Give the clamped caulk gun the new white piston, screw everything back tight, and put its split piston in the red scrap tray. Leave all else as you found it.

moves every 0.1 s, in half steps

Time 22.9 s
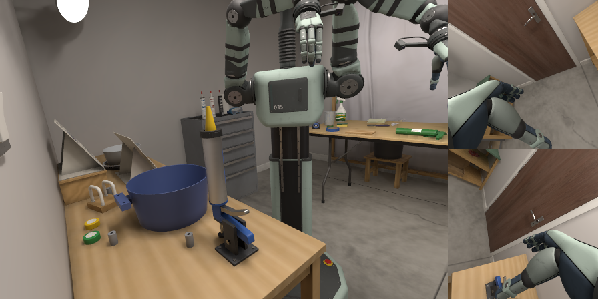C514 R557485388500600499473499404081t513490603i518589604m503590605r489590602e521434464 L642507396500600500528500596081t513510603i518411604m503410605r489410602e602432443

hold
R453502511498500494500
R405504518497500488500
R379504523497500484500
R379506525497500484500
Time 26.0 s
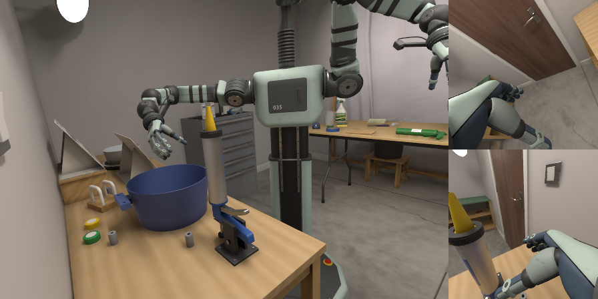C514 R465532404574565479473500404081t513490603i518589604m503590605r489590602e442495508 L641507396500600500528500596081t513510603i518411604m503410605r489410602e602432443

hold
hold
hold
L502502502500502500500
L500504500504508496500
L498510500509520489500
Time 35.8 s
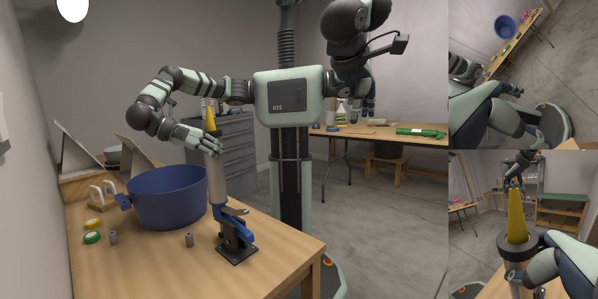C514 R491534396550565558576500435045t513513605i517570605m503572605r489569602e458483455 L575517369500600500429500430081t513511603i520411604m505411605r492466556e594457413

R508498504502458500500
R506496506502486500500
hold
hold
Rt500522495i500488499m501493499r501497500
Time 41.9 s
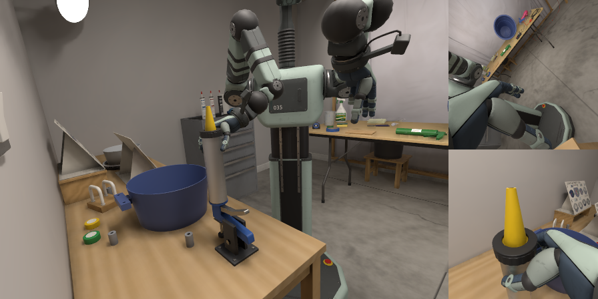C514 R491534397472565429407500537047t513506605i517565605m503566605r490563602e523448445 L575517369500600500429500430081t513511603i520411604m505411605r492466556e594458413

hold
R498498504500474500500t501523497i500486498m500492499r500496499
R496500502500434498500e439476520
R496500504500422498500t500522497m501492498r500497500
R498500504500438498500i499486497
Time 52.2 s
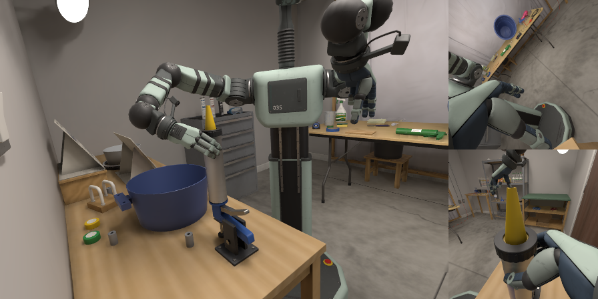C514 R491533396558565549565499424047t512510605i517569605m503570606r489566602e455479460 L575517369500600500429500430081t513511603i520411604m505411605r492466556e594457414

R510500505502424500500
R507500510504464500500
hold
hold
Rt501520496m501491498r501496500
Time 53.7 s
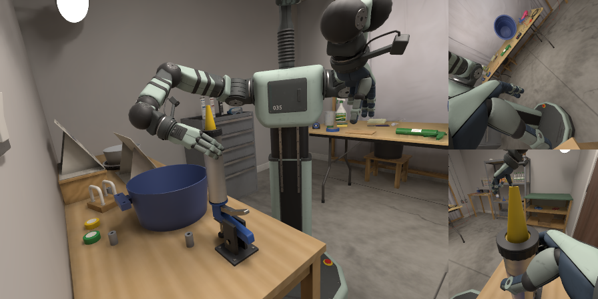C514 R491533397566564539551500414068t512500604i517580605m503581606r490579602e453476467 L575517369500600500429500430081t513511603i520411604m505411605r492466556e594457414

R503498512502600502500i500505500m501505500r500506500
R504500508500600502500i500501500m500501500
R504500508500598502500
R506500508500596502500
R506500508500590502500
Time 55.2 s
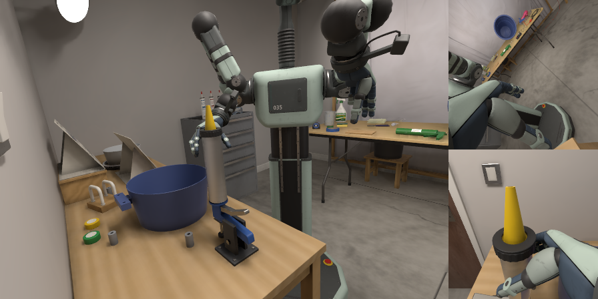C514 R491533397519565426403500475079t513494604i517585605m503585606r490585602e496442455 L575517369500600500429500430081t513511603i520411604m505411605r492466556e594458413

R506500502500548500500
R506500502498556500500
R506498500498576502500
R508498502500578502500
R510500501500548500500
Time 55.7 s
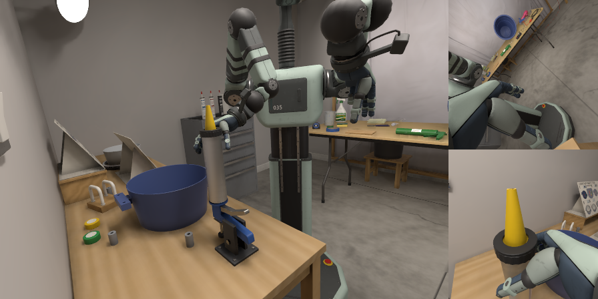C514 R491533397475564427405499532079t513494604i517585605m503585606r490585602e523447446 L575517369500600500429500430081t513511603i520411604m505411605r492466556e594458413

R504502502
hold
hold
hold
Rt500501500i500499500r500499500
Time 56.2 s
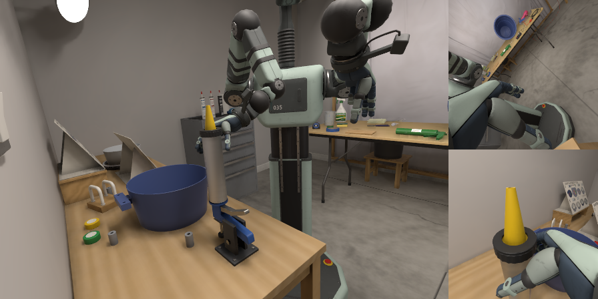C514 R492533397471564429408500538079t513494604i517585605m503585606r490585602e525448446 L575517370500600500429500430081t513511603i520411604m505411605r492466556e594458413

Rt500505500i500495500m500497499r500495500
Rt500505500m500496500
Rt500505500i501496500m500496500r500495500
Rt500504500i501496500m500495500r500495500
Rt500505500i500495500m500495500r500495500
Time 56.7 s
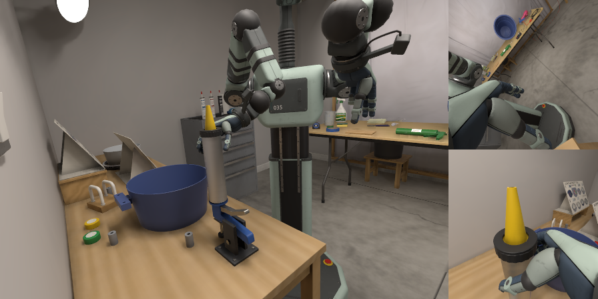C514 R492533396471564429408500538066t513500605i518579605m503580605r490578602e525448446 L575517369500600500429500430081t513511603i520411604m505411605r492466556e594458413

Rt500505500i500495500m500495500r500495500
Rt500505500i500495500m500495500r500495500
Rt500504500i500495500m500495500r500495500
Rt500504500i500495500m500495500r500495500
Rt500504500i500495500m500495500r500495500
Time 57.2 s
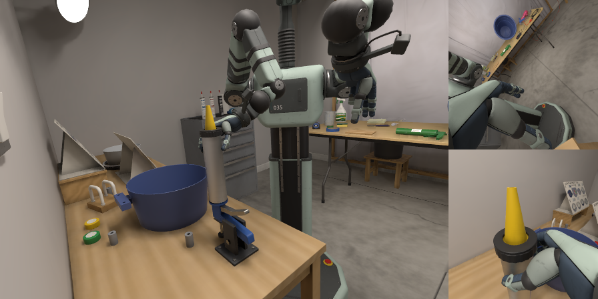C514 R492533396471564429408500538052t513507605i518571605m503572605r490571602e525448446 L575517369500600500429500430081t513511603i520411604m505411605r492466556e594458413

Rt500504500i500495500m500495500r500495500
Rt500499500i500501500m500498500r500495500
Rt500507500i500497500r500497500
Rt501516498i500492499m500497499
Rt501523497i499487499m500494499r500497500
R500498502500498500500
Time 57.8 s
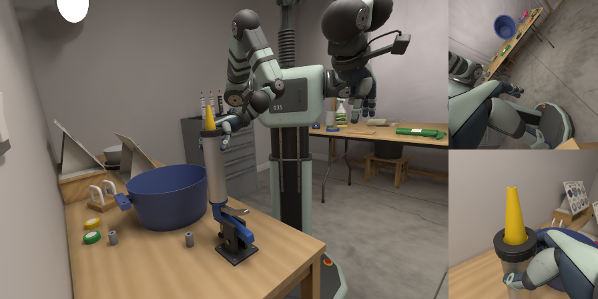C514 R492533396471564429407500538047t513509605i518569605m503570605r490566602e525448446 L575517369500600500429500430081t513511603i520411604m505411605r492466556e594458413

R494498502500466500500t501523496i499486498m500492499
R490500503500428498500i500486498r500496499e429472522
R492500504500422498500e407474523
R494500504500440498500
R496500502500452498500
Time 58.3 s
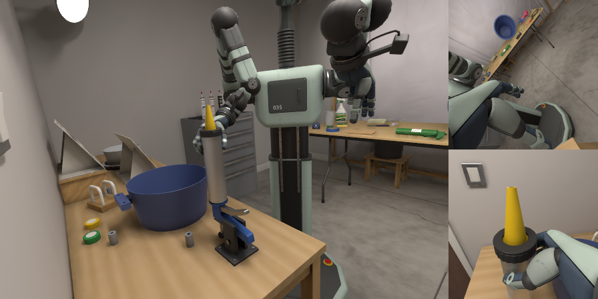C514 R491533396511565425401500486047t513509605i518568605m503569605r489565602e509443451 L575517369500600500429500430081t513511603i520411604m505411605r492466556e594458413

R498502502500456498500
R500502504500458498500
R500502502500460498500
R500502502500462498500
R502500502500464498500
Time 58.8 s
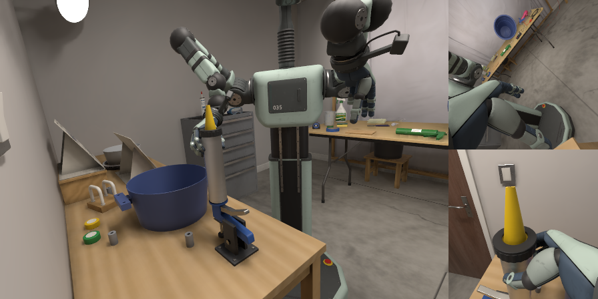C514 R491533397537564433412500452047t513510605i518568605m503569605r489565602e469449470 L575517369500600500429500430081t513511603i520411604m505411605r492466556e594458413

R502500502502464500500
R504500502502462500500
R504500500500454498500
R502500498500436496500
R502500498500422498500
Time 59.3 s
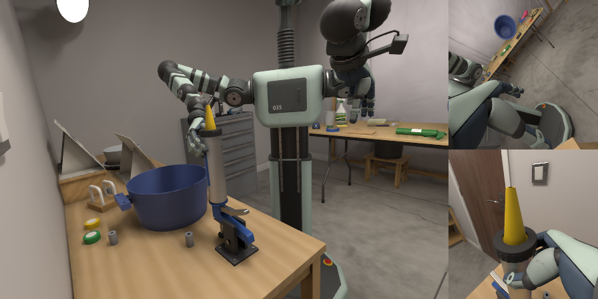C514 R490533396562564455442500419047t513510605i518569605m503569605r489565602e447471494 L575517370500600500429500430081t513511603i520411604m505411605r492466556e594458413

R504500498500412498500
R504498498502406498500
R504498498502402498500
R506498498500400500500
R508498500500396500500
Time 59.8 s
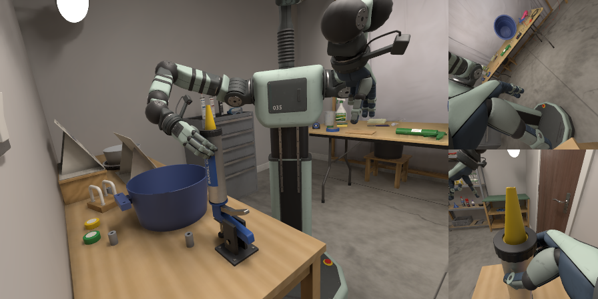C514 R490533396574565518524499403047t512510605i518569605m503570605r489565602e448473481 L575517369500600500429500430081t513511603i520411604m505411605r492466556e594458413

R510498499502396500500
R512498501502396500500
R512500503502398500500
R510500505504426498500
R507500510504468498500
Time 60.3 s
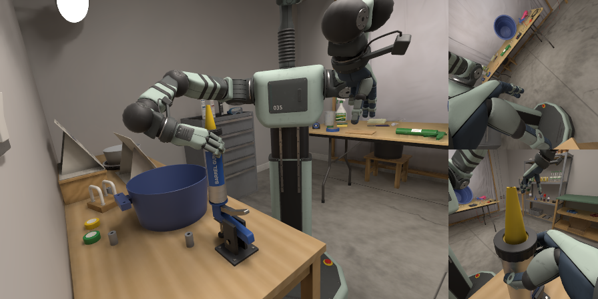C514 R491533395539565566586499450047t512510604i518569605m503570605r489566602e462486449 L575517369500600500429500430081t513511603i520411604m505411605r492466556e594457414

hold
hold
R503500512502500502500t502519497i499486498r501497500
R503500512502502502500t501509499i500494499m500496499r501499500
Rt500499500i501500500m500500501r500499500
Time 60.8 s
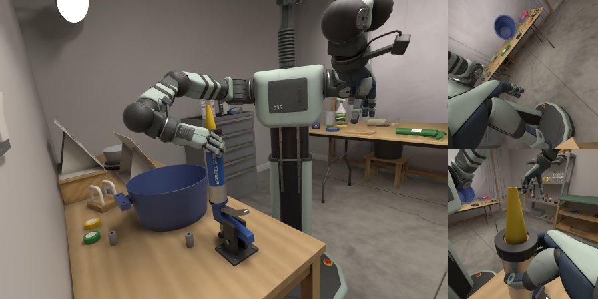C514 R491533396539565565586499449048t512510604i518570605m503571605r489567602e462487449 L575517369500600500429500430081t513511603i520411604m505411605r492466556e594457414

R503500510502502500500i500501500m500501500r500501500
Rt500499500
R503500510504510500500t500499500i499500500m500500499
R501500510504544502500t500498500i500501500m500501500r500501500
R497498510502580502500t501494500i500505500m500505500r500506500
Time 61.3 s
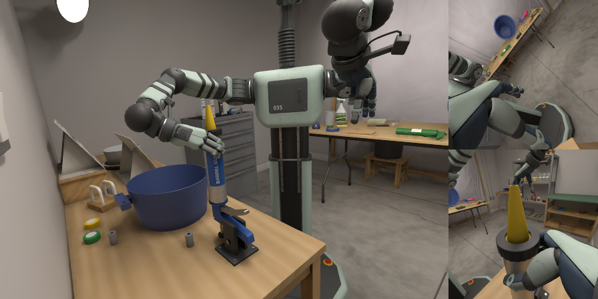C514 R491534396552565556573500432053t511508604i517572605m503573605r489570602e459484454 L575517369500600500429500430081t513511603i520411604m505411605r492466556e594457414

R495496512500600500500t501491500i500508500m500508500r501511500e443438621
R497496514502604500500t501490500i500510500m501510500r501514500e451452631
R501498512502602502500t500490500i500509500m501509500r501511500e463472628
R504498508500600502500m500505500
R506500506500596502500t500497500i500501500m500501500
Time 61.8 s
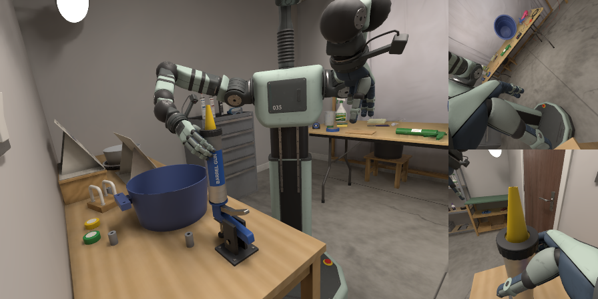C514 R491533397576564491488500401079t512494604i518585605m503585606r490585602e447473487 L575517370500600500429500430081t513511603i520411604m505411605r492466556e594458413

R506500508502594502500
R504500508502586502500
R504500508500582502500
R506498506500574502500
R508498504500558502500
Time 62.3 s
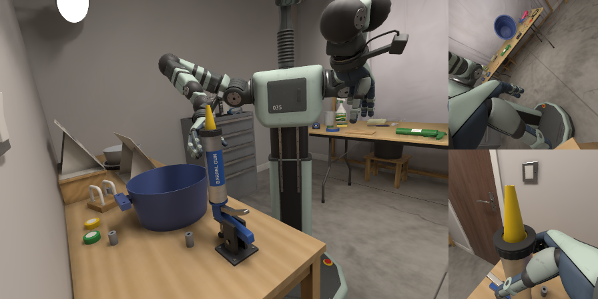C514 R491533397550565442424501435078t512494605i517584605m503585606r490586602e450466490 L575517370500600500429500430081t513511603i520411604m505411605r492466556e594458413

R508498500500542502500
R506500500500536502500
R504500504500536502500
R506498504500536500500e646440395
R506498502500538500500
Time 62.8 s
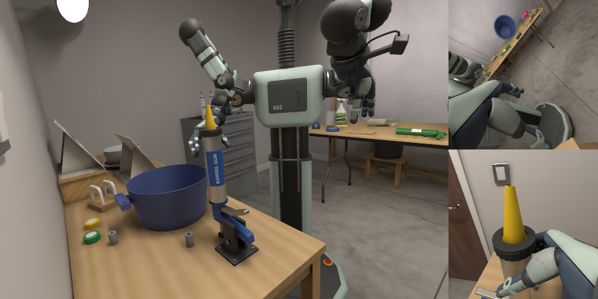C514 R491533397528565429407501463078t512494605i517584605m503585606r490586602e479444464 L575517369500600500429500430081t513511603i520411604m505411605r492466556e594458413

R506498500500544500500
R506498500500548502500
R506498502498550502500
R506500502498558502500
R506500500500578500500
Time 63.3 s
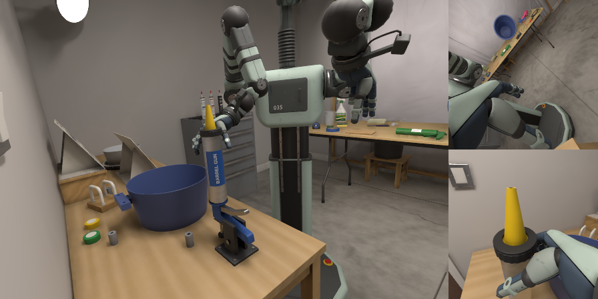C514 R491533397492564424401500511078t512494605i517584605m503585606r490586602e516444449 L575517369500600500429500430081t513511603i520411604m505411605r492466556e594458413

R508500500500578500500
R510500501500546500500
R504500502500516500500
hold
hold
